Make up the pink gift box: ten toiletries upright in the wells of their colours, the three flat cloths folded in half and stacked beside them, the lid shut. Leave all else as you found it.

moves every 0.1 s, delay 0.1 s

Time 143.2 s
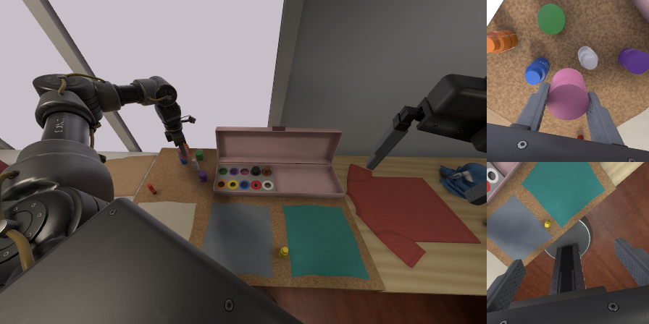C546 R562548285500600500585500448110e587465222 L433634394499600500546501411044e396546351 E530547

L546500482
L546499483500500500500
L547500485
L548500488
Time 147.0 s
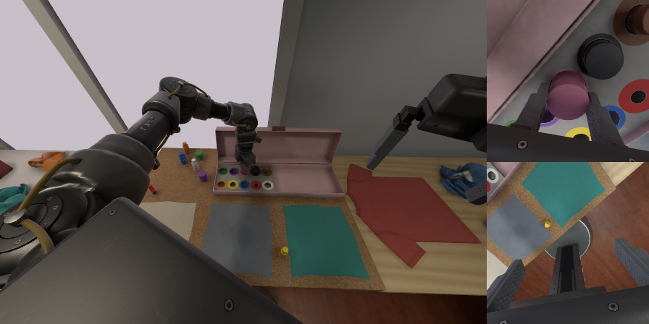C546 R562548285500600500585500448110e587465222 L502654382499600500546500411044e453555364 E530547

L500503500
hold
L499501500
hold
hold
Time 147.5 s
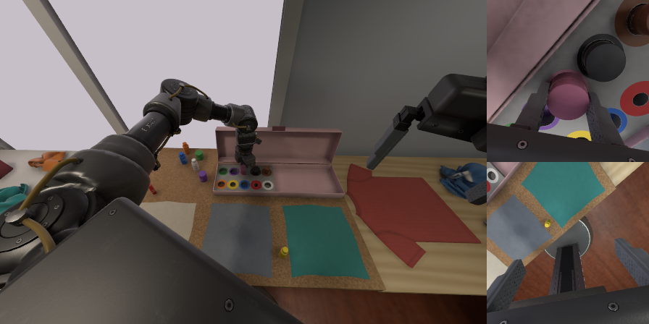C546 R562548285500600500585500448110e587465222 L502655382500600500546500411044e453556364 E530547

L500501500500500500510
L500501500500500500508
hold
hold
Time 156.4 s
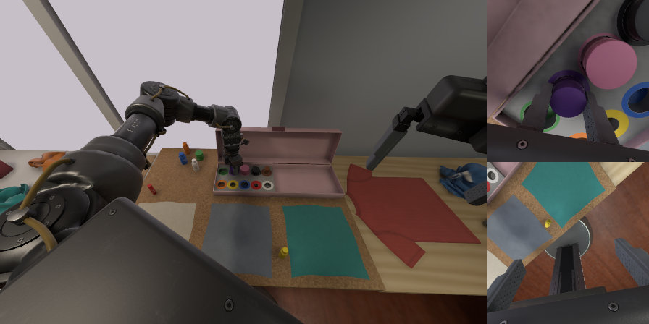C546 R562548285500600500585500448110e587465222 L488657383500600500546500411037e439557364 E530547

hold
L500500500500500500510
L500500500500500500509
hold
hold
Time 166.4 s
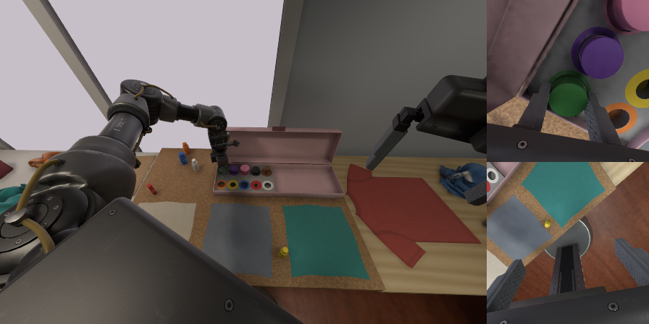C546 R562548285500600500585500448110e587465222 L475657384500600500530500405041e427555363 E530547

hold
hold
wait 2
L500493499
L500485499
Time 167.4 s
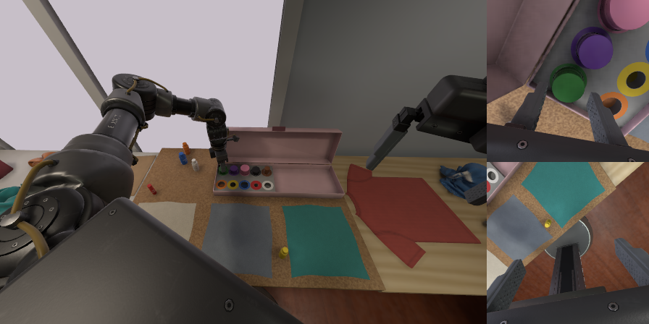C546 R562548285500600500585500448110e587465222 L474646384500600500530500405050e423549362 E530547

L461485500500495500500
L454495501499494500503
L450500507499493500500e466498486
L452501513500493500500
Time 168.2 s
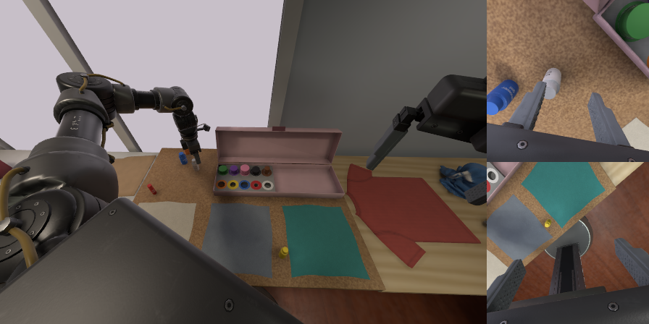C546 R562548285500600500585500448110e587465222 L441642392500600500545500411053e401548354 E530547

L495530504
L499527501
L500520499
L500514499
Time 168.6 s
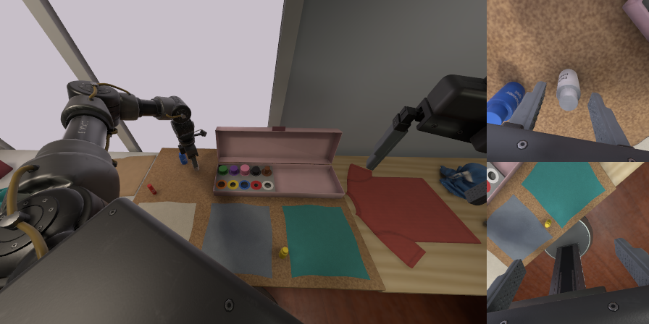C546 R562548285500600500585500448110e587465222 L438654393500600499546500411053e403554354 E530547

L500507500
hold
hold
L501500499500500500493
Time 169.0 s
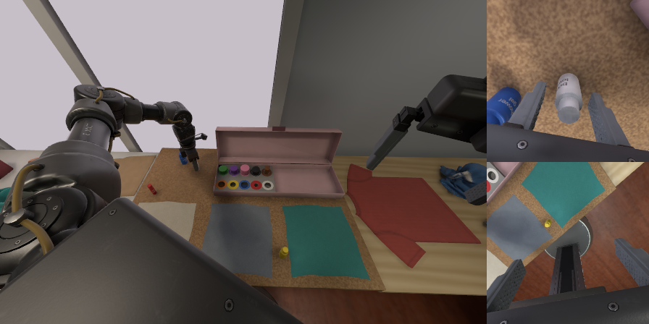C546 R562548285500600500585500448110e587465222 L438656393500600500546500411053e403555355 E530547

hold
hold
L500500500500500500493
hold
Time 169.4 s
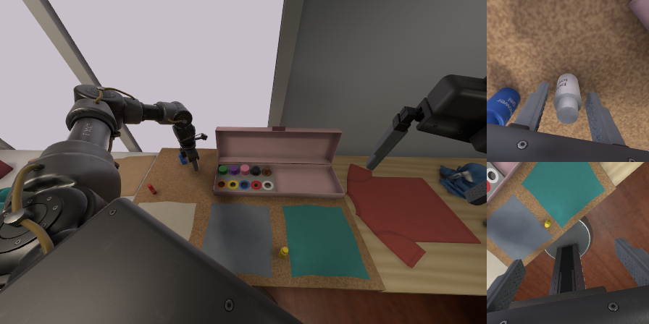C546 R562548285500600500585500448110e587465222 L438656393500600500546500411039e403555355 E530547

L500500500500500500493
hold
L500499500500500500493
hold
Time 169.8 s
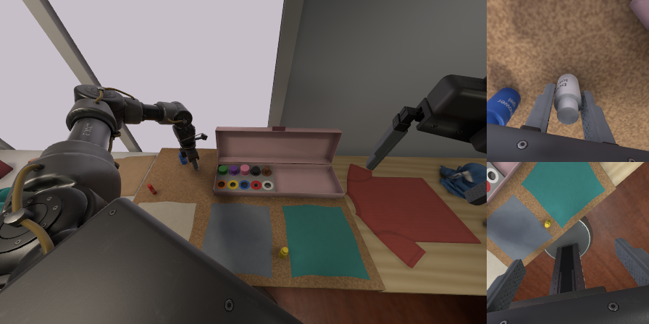C546 R562548285500600500585500448110e587465222 L438656393500600500546500411028e403555355 E530547

L500499500500500500493
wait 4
L500494500
L500487500e498490498
L500477500
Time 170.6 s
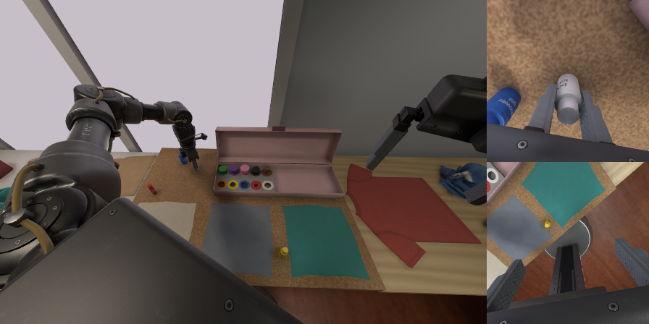C546 R562548285500600500585500448110e588465222 L438655393500600500546500411028e403553354 E530547

L502470499
L506465496
L513465491
L524476484
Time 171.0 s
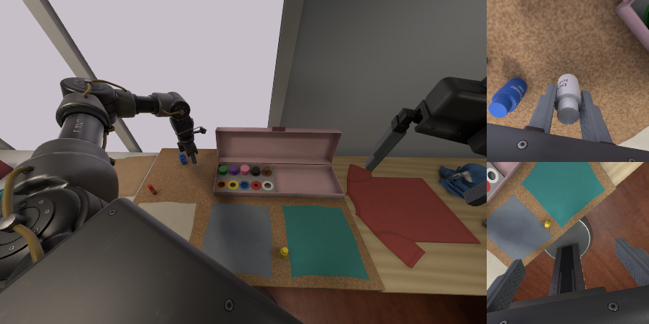C546 R562548285500600500585500448110e588465222 L440643392500600500546500411028e400548353 E530547

L534490477
L540498473e516496508
L541500473e518496509
L542499474e522497510
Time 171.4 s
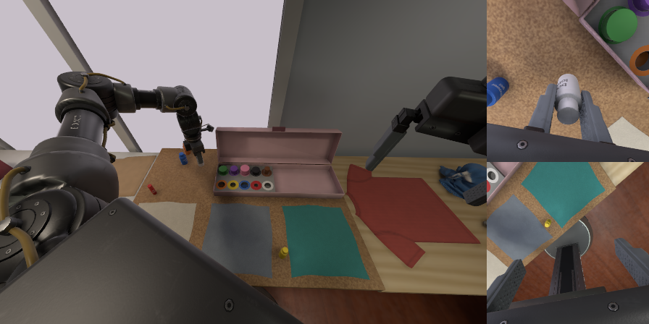C546 R562548285500600500585500448110e587465222 L453638383500600500546501411028e406545356 E530547

L542499476e525499511
L543500479e530500512
L545500482e534499512
Re501498501 L547500485e539500512
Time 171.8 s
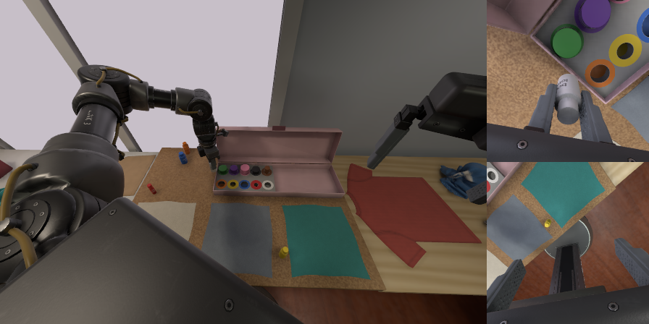C546 R562547285500600500585500448110e587465222 L470638373500600500546500411028e419545360 E530547

L547500487e541500511
L548499490e544499509
L548501491e543501507
L548499493e545501504
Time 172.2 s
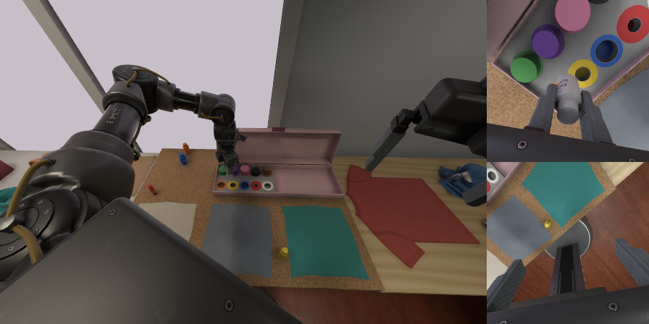C546 R562548285500600500585500448110e587465222 L489639368500600500546500411028e436546364 E530547

L548499493e546500502
L548499493500500499500
L548499492e547496497
L547500492e549492494
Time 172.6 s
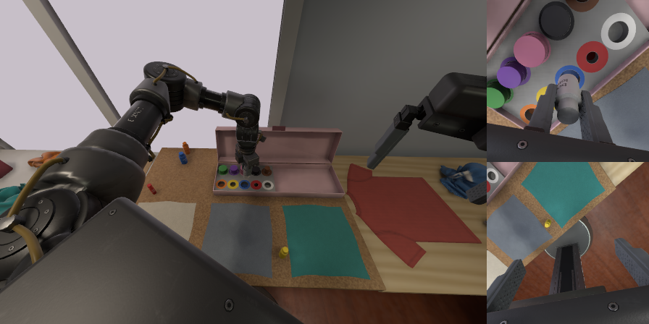C546 R562548285500600500585500448110e587464222 L508638365500600499546499411028e455545363 E530547

L545501493e547494492
L538505494
L531511495
L517517498
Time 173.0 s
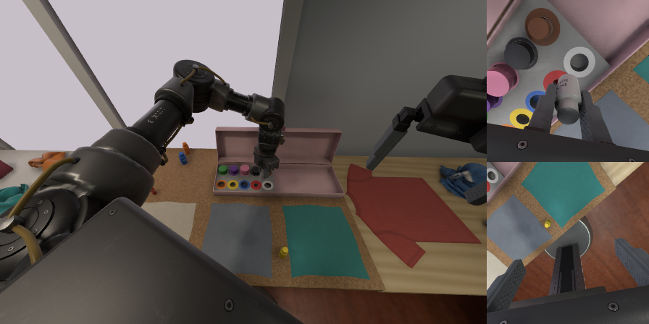C546 R562548285500600500585500448110e587465222 L525640362500600499546500411028e471545360 E530547

L507520499
L500517500
L499513500
L500506500
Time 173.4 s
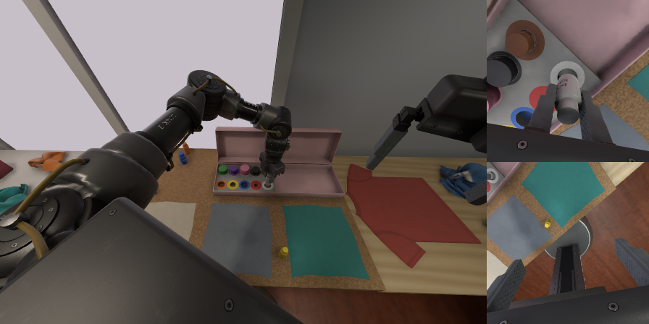C546 R562548285500600500585500448110e587465222 L529647361500600500546499411028e474550359 E530547

hold
hold
hold
hold
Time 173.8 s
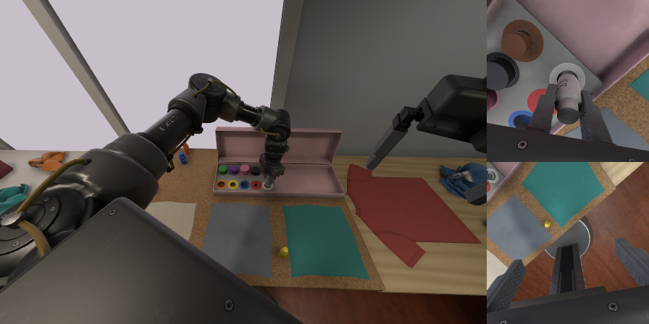C546 R562548285500600500585500448110e587465222 L529648361500600500546499411028e474551359 E530547

L499501500
hold
L499503500
L500504500
L500506500
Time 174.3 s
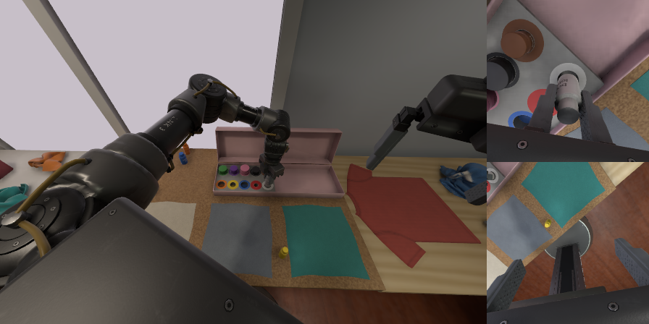C546 R562548285500600500585500448110e587465222 L528649361500600500546499411028e474552359 E530547

L500506500
L500506500
L500505500
L500505500
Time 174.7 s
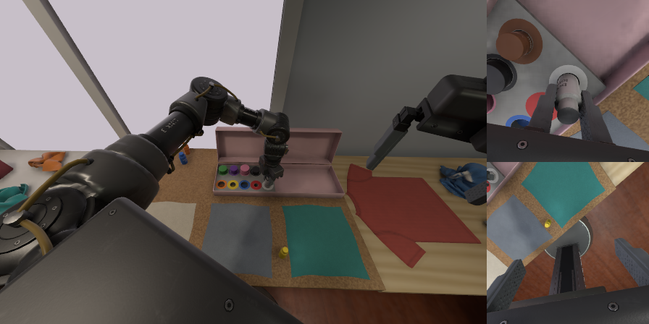C546 R562548285500600500585500448110e587465222 L528652361500600500546500411028e474553359 E530547

L500505500
L500505499
L500505499
L500505500
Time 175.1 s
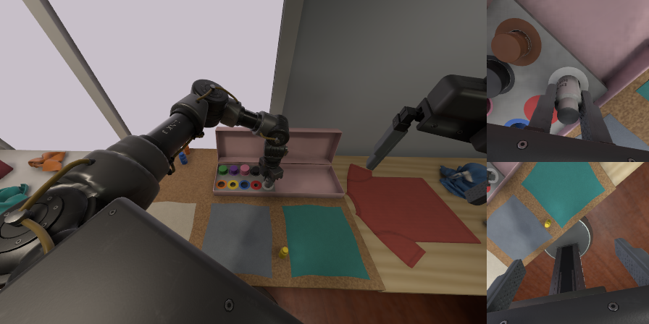C546 R562548285500600500585500448110e587465222 L528654361500600500546499411028e475555359 E530547

L500505500
L500505500
L500504500
hold
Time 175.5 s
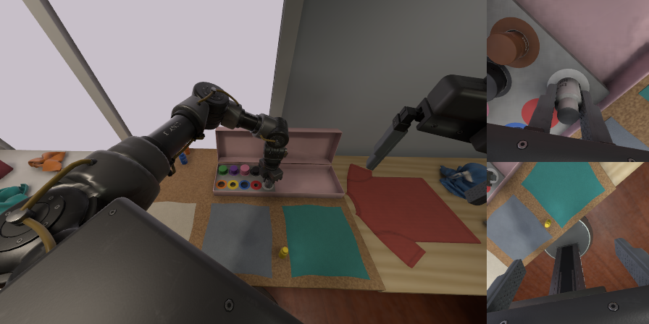C546 R562548285500600500585500448110e587465222 L528656361500600500546499411028e475556359 E530547

L500500500
hold
hold
hold
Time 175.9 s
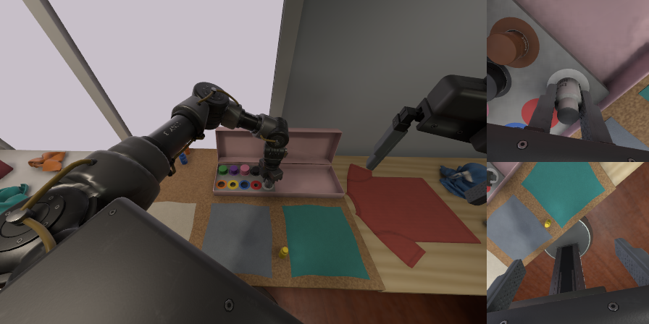C546 R562548285500600500585500448110e587465222 L528656361500600500546499411028e475556359 E530547

hold
hold
L500500500500500500510
L500500500500500500509
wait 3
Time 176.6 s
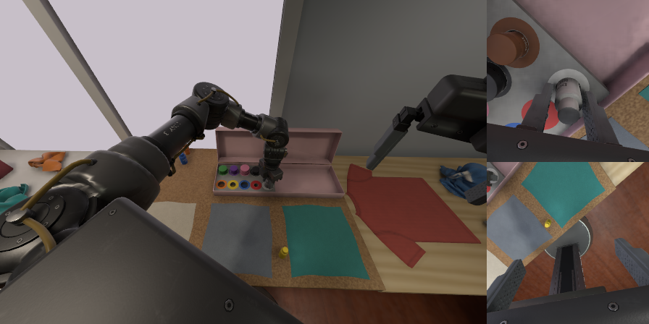C546 R562548285500600500585500448110e587465222 L528656361500600500546499411037e475556359 E530547

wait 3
L500493500
L500485500
L500474500
L497470499
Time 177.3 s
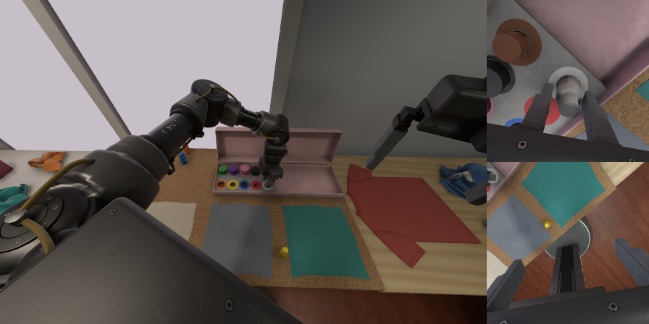C546 R562548285500600500585500448110e587465222 L528650361501600500546500411037e474553359 E530547

L485472499
L470480498
L458490498
L453497498e456492507
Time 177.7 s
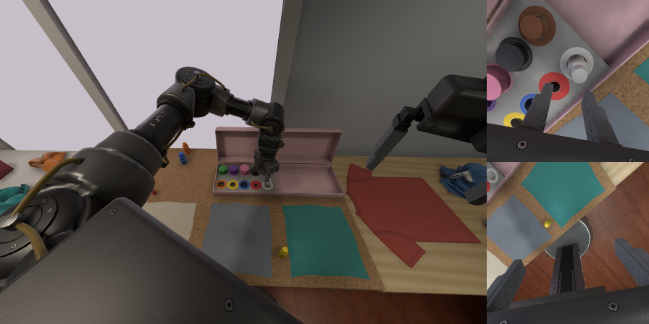C546 R562548285500600500585500448110e587465222 L518641361501600500546500411037e462547362 E530547

L450500498
L451501497
L450502496500500501500
L451501497
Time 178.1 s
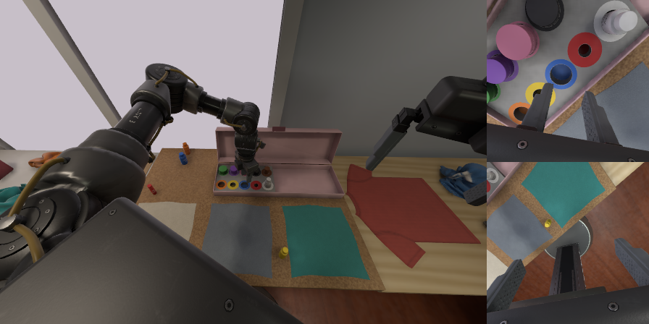C546 R562548285500600500585500448110e587465222 L498642360500600500546500411037e443546364 E530547

L450500498
L450501498500500500503
L450501497e452498490
L450501497
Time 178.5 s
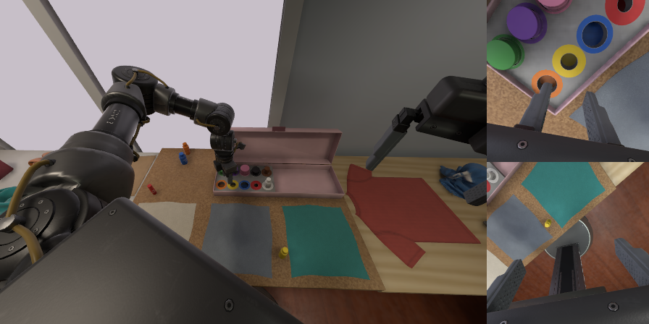C546 R562548285500600500585500448110e588465222 L478643359500600500546500411040e423546362 E530547

L452500497
L451501497
L451501498
L450501497
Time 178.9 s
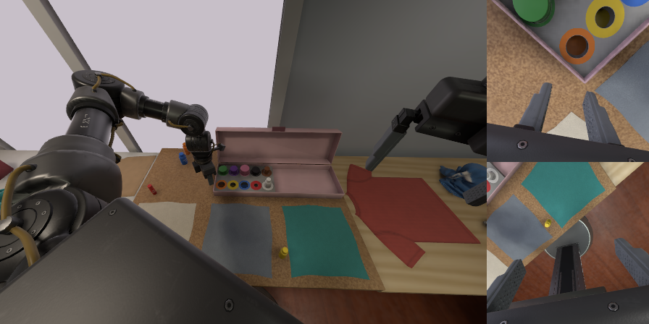C546 R562548285500600500585500448110e588465222 L458643359501600500546500411040e403548354 E530547

L450501497
L450501497500500501500
L451501497
L451501497
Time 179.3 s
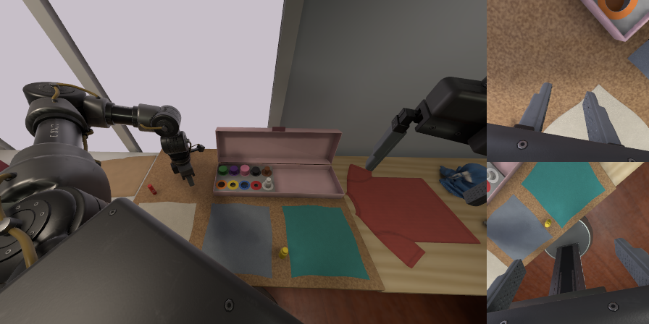C546 R562548285500600500585500448110e588465222 L437643358500600500546500411040e384550343 E530547

L451501498
L450501498
L451500497
L451501497
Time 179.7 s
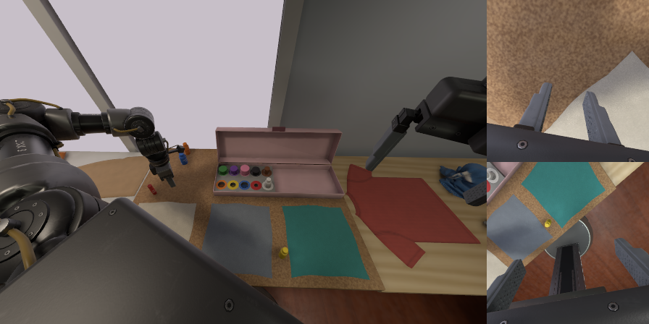C546 R562548285500600500585500448110e588465222 L417644358500600500546500411040e370553328 E530547

L451501497
L453503497500500501503
L462509498
L474517499
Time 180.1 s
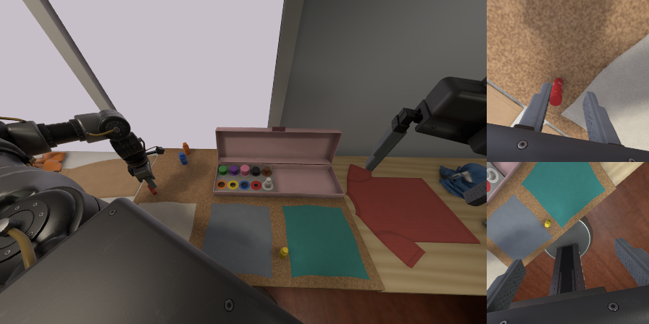C546 R562548285500600500585500448110e588465223 L399645357500600500546500411043e361556315 E530547

L487523499
L496523500
L500519500
L500514500
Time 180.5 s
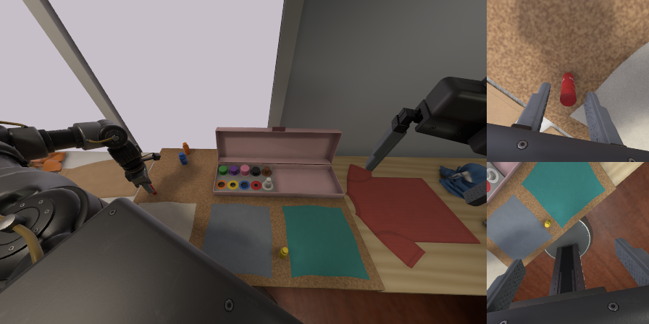C546 R562548285500600500585500448110e588465222 L395654357499600500546500411043e362556316 E530547

hold
L500502500
hold
L500500500500500500493
hold
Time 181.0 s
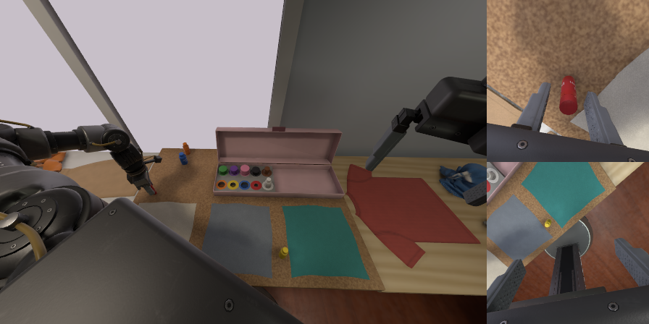C546 R562548285500600500585500448110e588465222 L395656357499600500546500411043e362556317 E530547

hold
hold
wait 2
L501500500500500500493
hold
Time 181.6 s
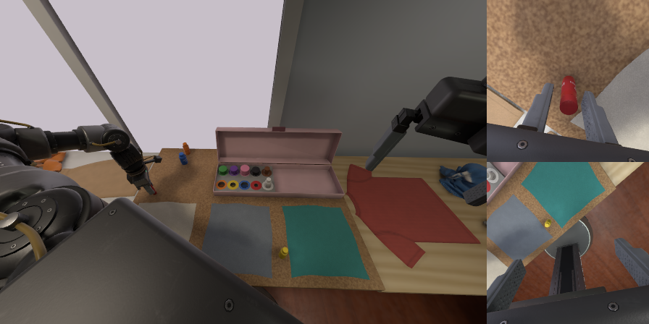C546 R562548285500600500585500448110e588465222 L395656357499600500546500411030e362556317 E530547

L500500500500500500493
hold
L500499499500500500493
hold
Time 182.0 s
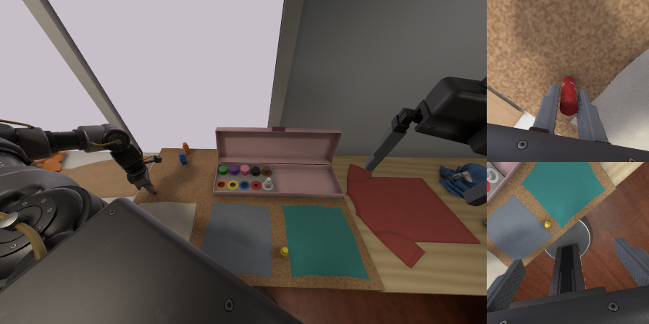C546 R562548285500600500585500448110e588465222 L395656357499600500546500411018e362556317 E530547

L500500500500500500493
hold
L500500500
L500499500500500500504
